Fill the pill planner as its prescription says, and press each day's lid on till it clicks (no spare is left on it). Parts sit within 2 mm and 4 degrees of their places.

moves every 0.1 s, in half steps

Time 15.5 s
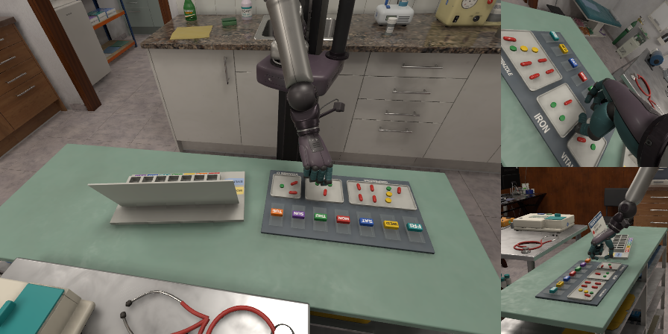C545 R548637374500600500529500404012t517528607i517566608m506543574r490541566l479539559e516509440

R632498487500486500500
R632498487499486499500
R632498487500486500500
R630498487500488500500
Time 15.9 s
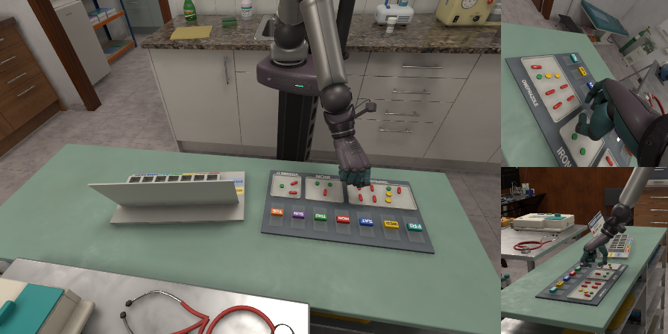C545 R571637371500600500537500407012t517528607i517566608m506543574r490541566l479539559e534510435

R625498489500490500500
R614500489
R597504490499496499500
R570512493
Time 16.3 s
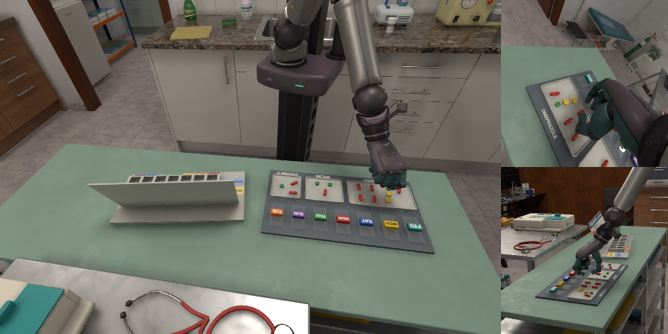C545 R592637369500600501541501409012t517528607i517566608m506543574r490541566l479539559e553512436

R547518496
R524516500
hold
hold
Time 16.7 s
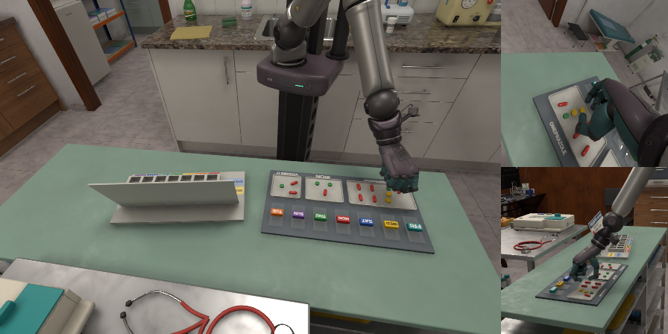C545 R598640368500600500542500409012t517528607i517566608m506543574r490541566l479539559e559515435

hold
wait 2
R500510503
R500522503e499518483
R500536503499500501500e499526475
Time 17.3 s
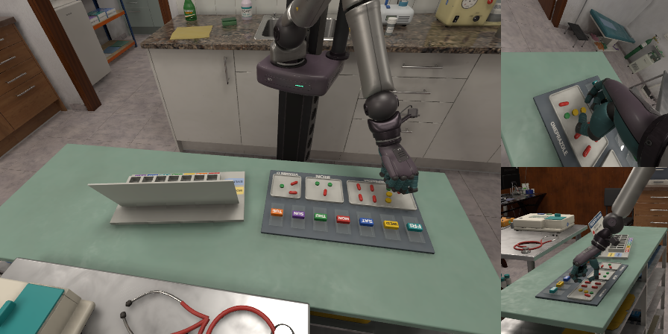C545 R598641368500600500542500409012t517528607i517566608m506543574r490541566l479539559e559516434

R499540501e497530473
R500540503e499530475
R499534501e496528478
R499526501500500500500e498522482
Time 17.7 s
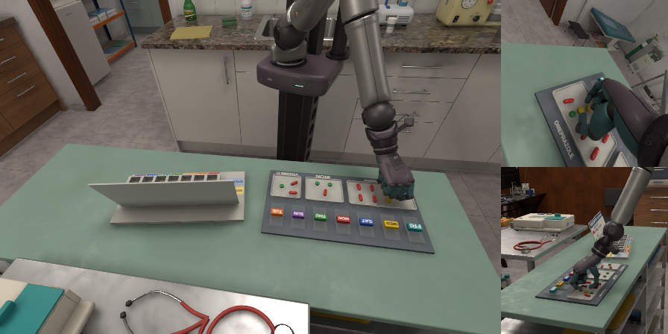C545 R598648368500600500542500409012t517528607i517566608m506543574r490541566l479539559e558521429

R500518503e498516487
R500510503
hold
hold
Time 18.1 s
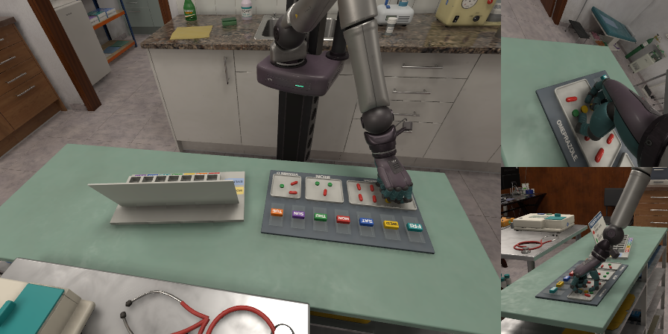C545 R598651368500600500542500409012t517528607i517566608m506543574r490541566l479539559e557523428

Rt501505499i501495500
hold
Ri501495500
Rt500502500i500495500
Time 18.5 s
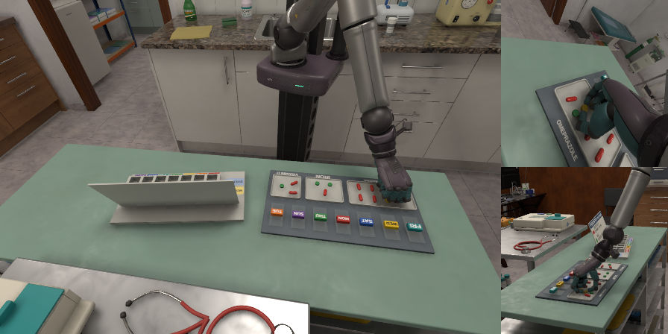C545 R598651368500600500542500409006t518532606i518561608m506543574r490541566l479539559e557523427

Ri500495500
Rt500497500i500499500
Rt500499499i500499499m500500498r500500498l500500499
Rt500501499i500498499m500500497r500500497l500500498
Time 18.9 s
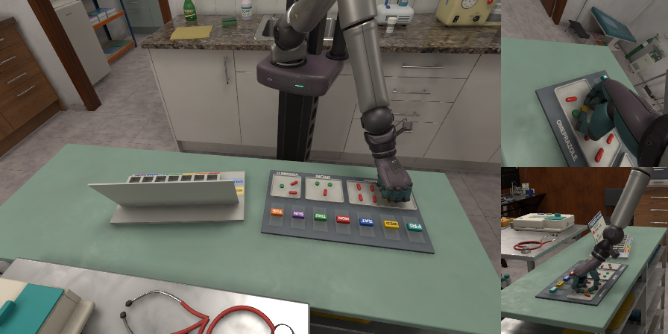C545 R598651368500600500542500409006t517530606i518559608m506543573r490541565l479539559e557523428

Rt500503500i500497499
Rm500500497r500500497l500501498
hold
hold
Rt500501499
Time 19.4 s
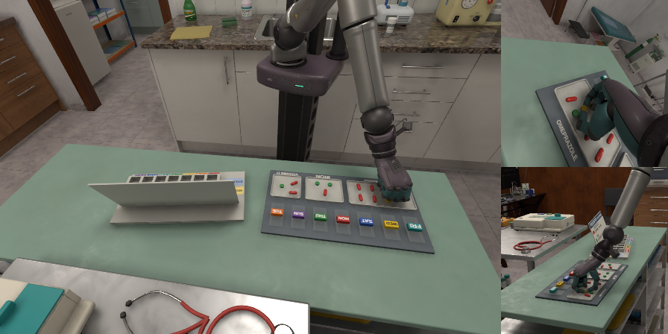C545 R598651368500600500542500409004t517532607i518559608m507543570r490541562l478540556e557523428

hold
R500492503
R500482503
R497462503
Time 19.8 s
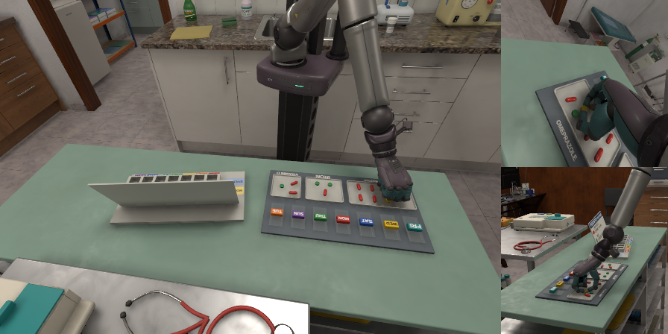C545 R598650368500600500542500409004t517532606i518559608m507543569r490541562l478540556e557522428

R492444503
R469440507
R436450515500502500500
R400470518
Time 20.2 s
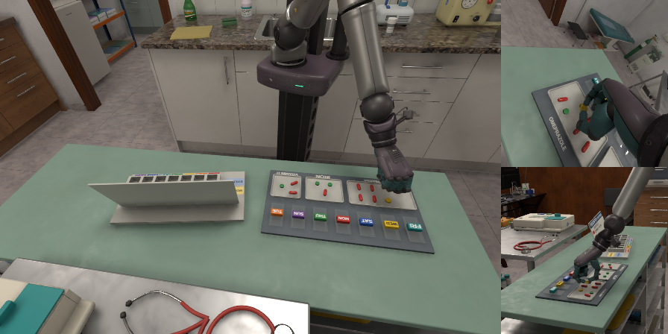C545 R594641369500600500542500409004t517532606i518559608m507543569r490541562l478540556e554515433

R379484521500506500500
R371494521500506500500
R370498523500508500500
R370500526500508500500
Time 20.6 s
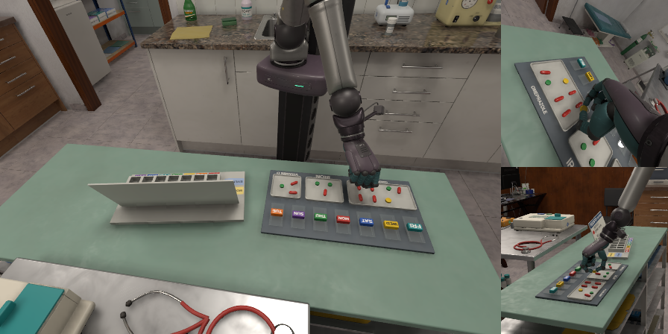C545 R572640372499600500538500408004t517532606i518559608m507543569r490541562l478540556e534512434

R370498526500510500500
R368498524500510500500
R368498524500510500500
R368500524500510500500
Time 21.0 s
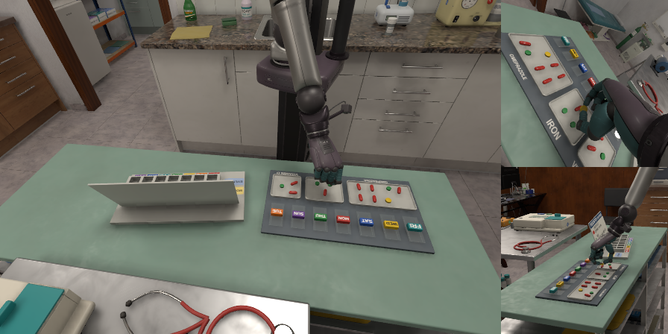C545 R550640376499600500533500405004t517532606i518559608m507543569r490541562l478540556e514511438

R370500523501510499500
R370500523501510499500
R370498523500510500500
R368498524500510500500
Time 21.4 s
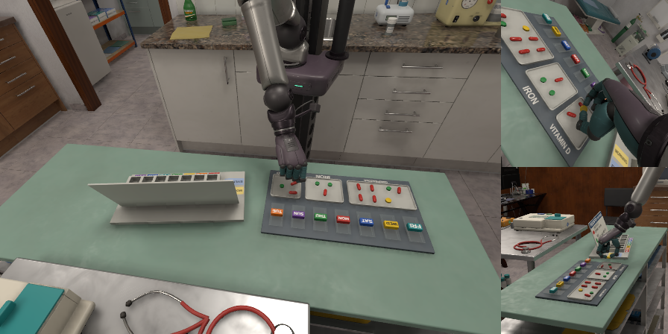C545 R527640380500600500527500404004t517532606i518559608m507543569r490541562l478540556e496513447

R368498524500510500500
R368498524500510500500
R370498523500512500500
R370500523500512500500
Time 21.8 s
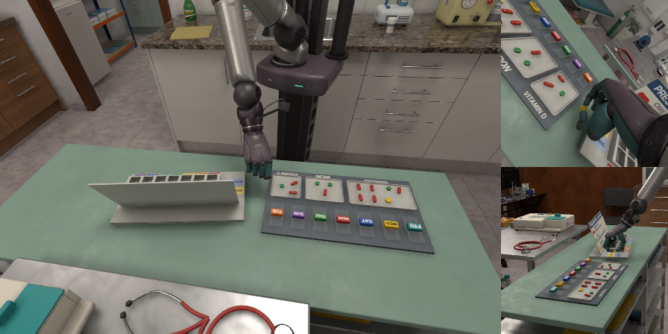C545 R504640384500600500521500402004t517532606i518559608m507543569r490541562l478540556e481516459

R370500523500510500500
R368500524500510500500
R368498524500510500500
R368498524500510500500
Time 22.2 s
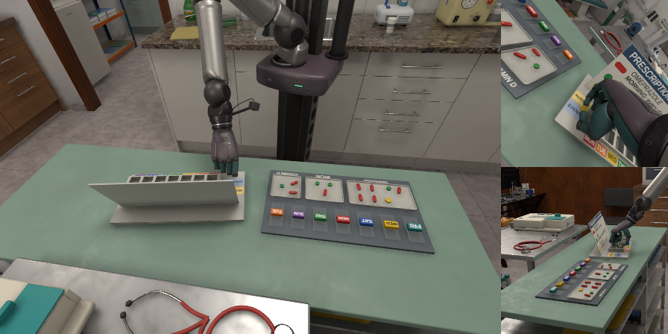C545 R481640388500600500514500401004t517532606i518559608m507543569r490541562l478540556e470521472

R370498523500510500500
R370498523499510501500e462534552
R372498523499510501500
R371500521500510500500
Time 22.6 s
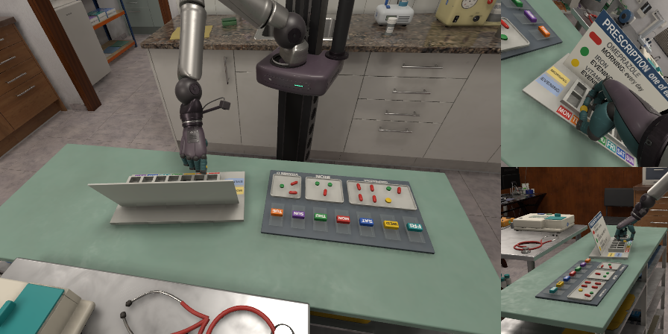C545 R458640392500600500509500400004t517532606i518559608m507543569r490541562l478540556e463527482

R369500520500510500500
R369500514500510500500
R370498510500510500500
R376498494500508500500
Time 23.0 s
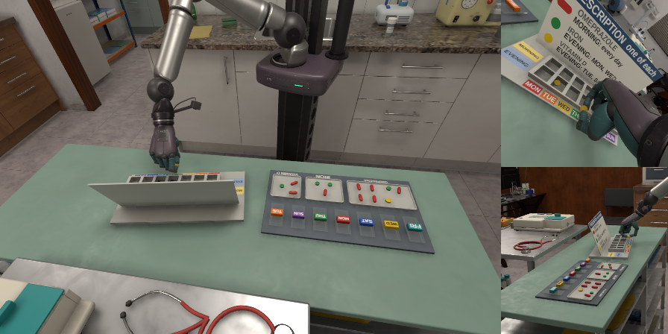C545 R436640394501600500503500400004t517532606i518559608m507543569r490541562l478540556e458534487

R384498477500506500500
R406504461499504501500
R431516454
R458526463500502503500
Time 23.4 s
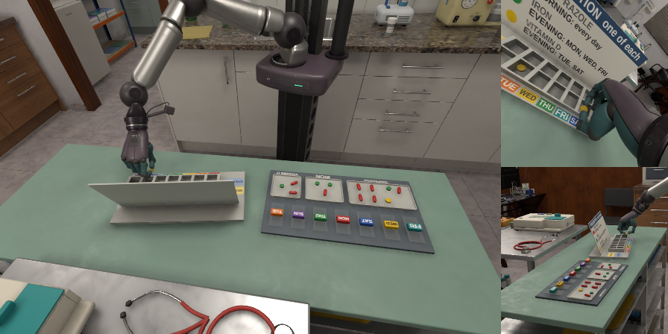C545 R417641389501600500500500400004t517532606i518559608m507543569r490541562l478540556e454544482

R480532477
R494526492
R501516499
hold
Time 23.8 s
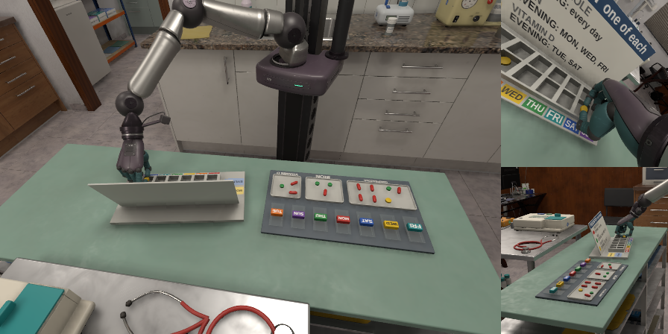C545 R415646386500600500499500400004t517532606i518559608m507543569r490541562l478540556e453550478

hold
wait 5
Ri500499500
Rt500499500i500499500
Rt500498500i500502500
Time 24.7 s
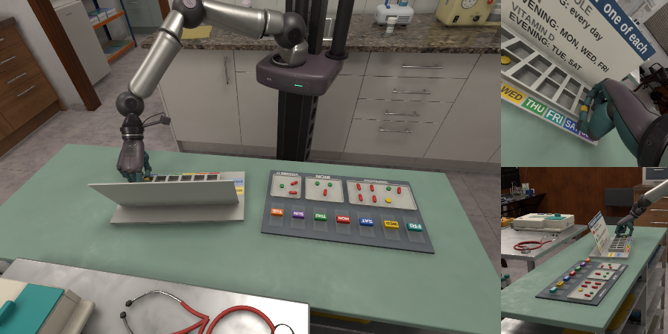C545 R415646386500600500499500400004t517532606i518559608m507543569r490541562l478540556e453550478

Rt500495501i500505500
Rt500495500
Rt500498500i499506500m500500502r500500501l500500501
hold
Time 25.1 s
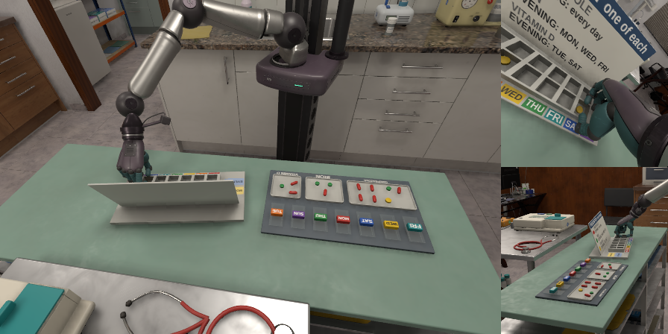C545 R415646386500600500499500400012t517527607i518564608m507543570r490541562l478540556e453550478

hold
Rr500500501
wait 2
R503482500t500502499i500498499m500500503r500500503l501499502
R507466501t500505498i501495498m500500501r500500501l501499501
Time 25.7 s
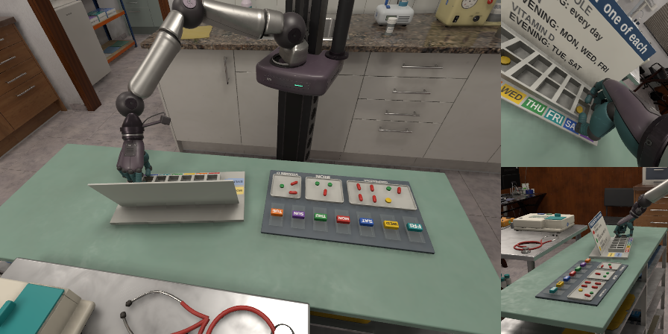C545 R415645386500600500499500400012t518528606i517566608m507543572r490541564l478540558e453549478

R523450499t500508497i501492496m500500498r500500498l501500498
R545448500500502500500t501508498i502492497
R578460497500506500500t500498502i499502502m500500502r500500502l500500502
R605478497500508500500i499505503m500500502r500500502l500499502
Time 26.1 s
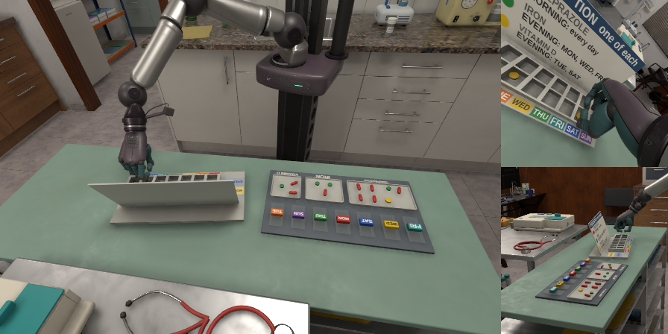C545 R421637386500600500498500400000t518535604i519558605m507543571r490540563l479540557e456540479

R626492494500512500500l500499502
R631498494500514500500m500500502r500500501l500500501
R634498494500514500500t500499500
R633498495500514500500
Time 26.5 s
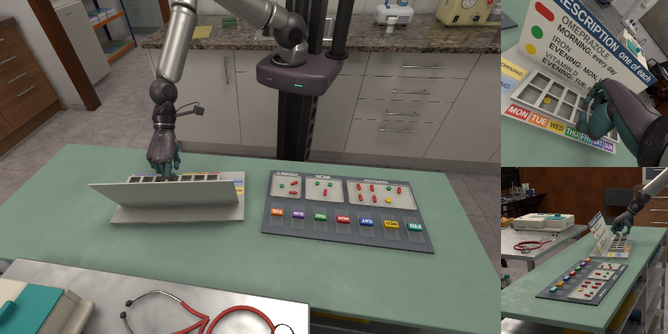C545 R443637384500600500490500400008t517530607i518564608m507543574r490540565l479539559e464527475

R633498495500514500500
R631500494501514499500
R631498494500514500500
R631498494500514500500
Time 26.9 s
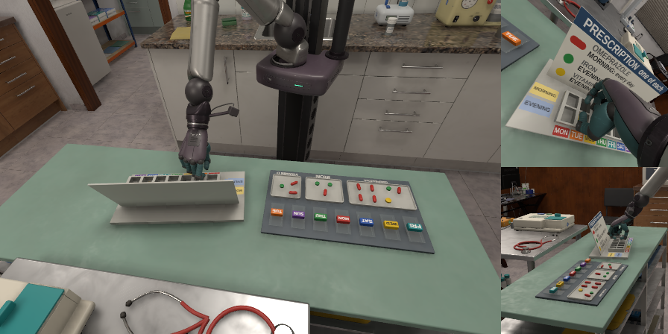C545 R466637383500600500482500402009t517530606i518564608m507543575r490540566l479539560e478515464

R633498495500514500500
R631498494500514500500
R631498494500514500500
R631498494500514500500
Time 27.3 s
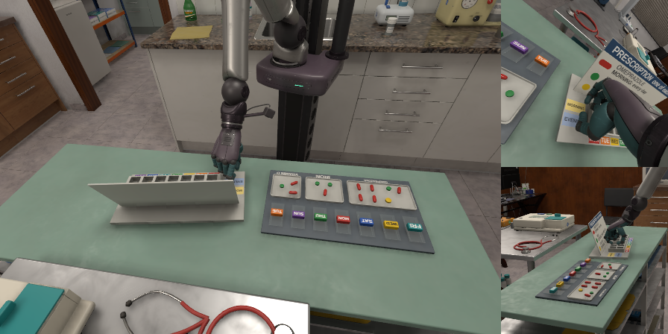C545 R488637382500600500473500404009t517530606i518564608m507543575r490540566l479539560e497508452

R630500496500514500500
R626500494500512500500
R613502497500508500500
R596506497
